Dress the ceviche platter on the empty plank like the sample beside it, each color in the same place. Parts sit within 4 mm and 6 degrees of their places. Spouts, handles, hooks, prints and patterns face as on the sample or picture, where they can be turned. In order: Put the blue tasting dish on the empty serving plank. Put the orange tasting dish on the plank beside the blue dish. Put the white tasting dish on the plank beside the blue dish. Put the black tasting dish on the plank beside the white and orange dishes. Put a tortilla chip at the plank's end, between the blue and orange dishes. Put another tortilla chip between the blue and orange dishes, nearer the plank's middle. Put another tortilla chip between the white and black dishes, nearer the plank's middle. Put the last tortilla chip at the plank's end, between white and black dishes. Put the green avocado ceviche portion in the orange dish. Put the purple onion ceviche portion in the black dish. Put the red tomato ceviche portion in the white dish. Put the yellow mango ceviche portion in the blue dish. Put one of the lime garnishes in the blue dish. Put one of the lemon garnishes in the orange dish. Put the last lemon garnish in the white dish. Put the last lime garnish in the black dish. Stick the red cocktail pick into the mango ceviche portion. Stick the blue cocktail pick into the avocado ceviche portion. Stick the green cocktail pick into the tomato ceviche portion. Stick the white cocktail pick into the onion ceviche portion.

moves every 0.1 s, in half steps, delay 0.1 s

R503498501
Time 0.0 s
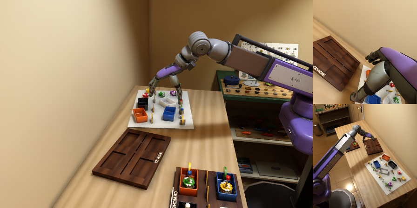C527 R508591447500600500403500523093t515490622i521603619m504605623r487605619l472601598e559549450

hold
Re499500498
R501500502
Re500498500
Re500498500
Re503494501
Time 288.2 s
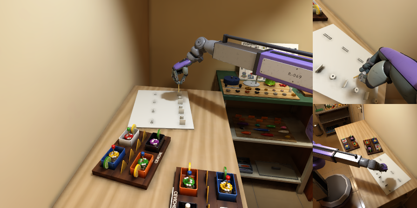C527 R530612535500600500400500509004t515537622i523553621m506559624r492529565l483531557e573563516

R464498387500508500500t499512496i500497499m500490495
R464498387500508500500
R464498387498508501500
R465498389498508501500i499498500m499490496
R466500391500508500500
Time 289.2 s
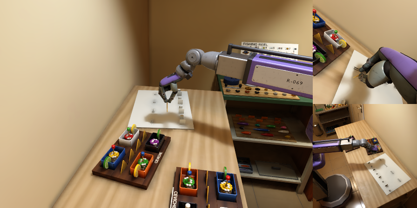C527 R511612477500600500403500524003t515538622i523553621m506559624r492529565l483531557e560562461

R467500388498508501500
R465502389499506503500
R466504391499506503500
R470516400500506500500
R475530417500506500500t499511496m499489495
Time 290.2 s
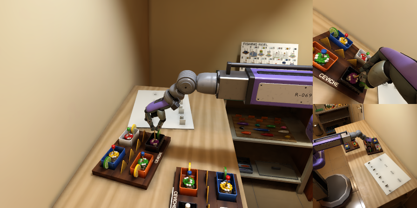C527 R498620435500600501406500533003t514538622i523552620m506559624r492529565l483531557e550569424

Rl500500501
Ri499500500
hold
hold
R502498504
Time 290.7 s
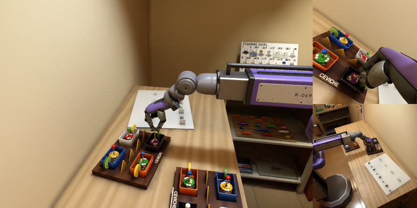C527 R498621435500600500406500533004t514537622i523553621m506558624r492529565l483531557e550570425

hold
hold
R503500501
hold
hold
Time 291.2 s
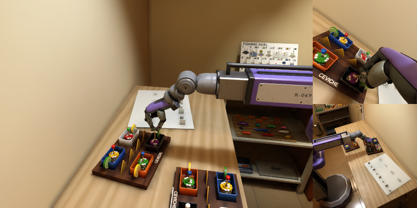C527 R498621436500600500406500533004t514537622i523553621m506558624r492529564l483531557e550570425

R502502499506502504500
R502506499512502508500
R502506499509500507500
R503506501
hold
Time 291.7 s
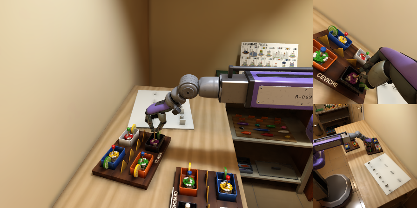C527 R498622436496600506406494533004t514537622i523553621m506558624r492529564l483531557e552572422

hold
hold
R500502500501500502500
R500508500
R503510501
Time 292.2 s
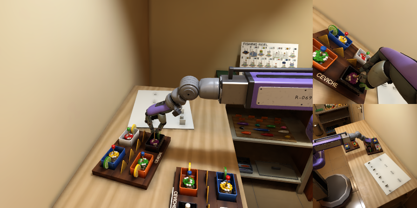C527 R498623436496600506406494533004t514537622i523553621m506558624r492529564l483531557e552573422

R503510501t499506498m500493497
Rt500502499m500498499r500500499
Rt500499500m500501500r500501500l501500500
Ri500501500r499500500l500500499
Rt500499500m500501500r500500499l499500500
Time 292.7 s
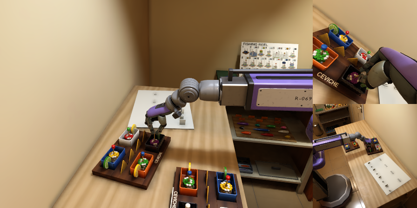C527 R498625436495600506406493533006t514536622i523553621m506560624r492529565l483531557e552574422

Rt500499500i500502501m500501500r500500499l500500501
Rt500497500i500504501m500503500l500500501
Rt500494500i500509502m500506499r500500503l500500502
Rt501496500m500504499r500499506l501499506
Ri501506501m500501499r499501509l500501510
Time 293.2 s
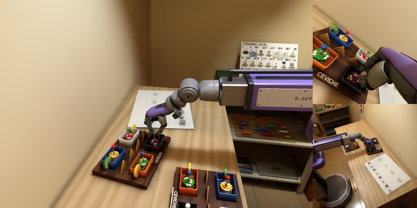C527 R498625436495600506406494533016t514531622i523560622m506565624r492529566l482531558e552575422

Rl500501506
Rl500501504
R501496502i500501500r500501503l500501502
R501486502t500501500r500501503l500501502
R503474503r500501503l500501502
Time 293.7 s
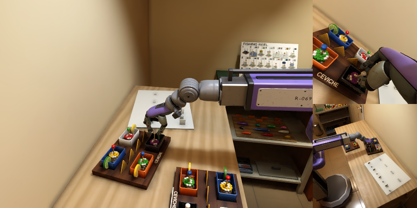C527 R498624436495600506406494533019t515530622i524564623m506565623r492530575l482532566e552574422

R513472505494500496500l500501504
R522476510488500492500
R524486511488500492500
R519496509
R511500504
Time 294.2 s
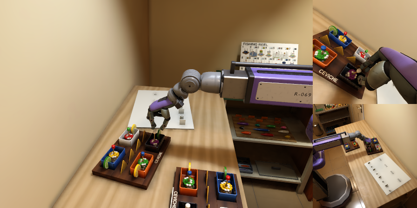C527 R502619437500600500406500534018t515531622i524564623m506564623r492531578l482532570e554569426

R505500502
hold
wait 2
R503504501
R504510500
R503512501
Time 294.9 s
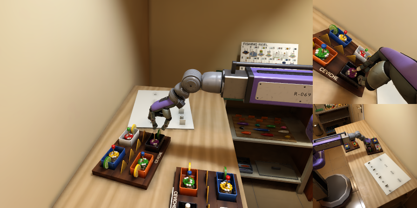C527 R502620437500600500406500534018t515531622i524564623m506564623r492531578l482532570e555570426

R500512500
R501512502
R501514502
R499514503
R498512501
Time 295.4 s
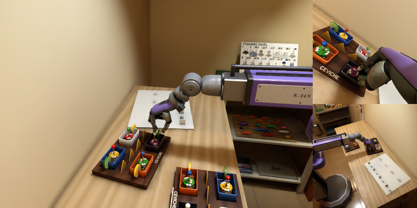C527 R502623437500600500406500534018t515531622i524564623m506564623r492531578l482532570e554572426

R501508502502500499500
R503502501
R503494501
R500484500
R501484502
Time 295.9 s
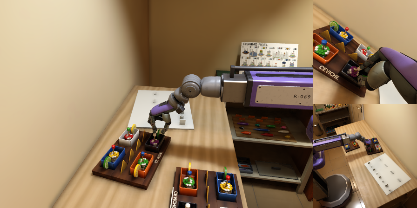C527 R502624438500600501406500534018t515531622i524564623m506564623r492531578l482532570e554573426

hold
R503498501
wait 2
R501488502
R501476502t500499500i500501500m500501500
R502454499t500495500i500505500m500504500
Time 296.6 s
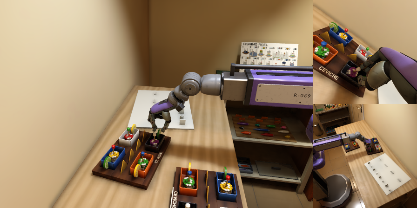C527 R502622438500600501406500534018t515531622i524564623m506564623r492531578l482532570e554571426

R503434501t500492500i500510500m500508500
R511416510t500489500i500512500m500510500
R520410522t500489500i500511500m500511500
R532424534t500491500i500507500m500508500
R539448540
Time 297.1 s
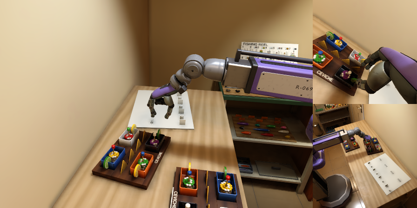C527 R504605439500600501406500534040t515520622i524576623m506575623r492531578l482532570e556557427

R534470533
R523484523
R510494513
R504498505
hold
